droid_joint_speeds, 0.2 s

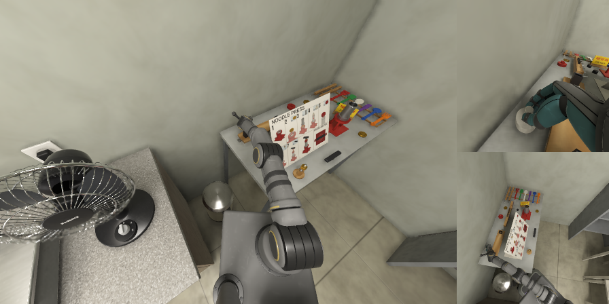R joints -8 81 11 37 -65 27 118, 759 102 37, 43 35 -83, 64 -77 0, 9, tips 13 29 104, 17 51 105, 3 51 105. Torso joints 574. Base. Head 3 54. Camera 13 163 736, 59 3 -81, 5 -100 0

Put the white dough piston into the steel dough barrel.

[0.01, -0.34, -0.04, 0.37, 0.00, -0.01, 0.08, 1.00, 0.000, 0.000, 0.000, 0.003, -0.005, -0.001, 0.000, 0.000, 0.000, 0.000, 0.000, 0.000, 0.00, 0.00, 0.00]
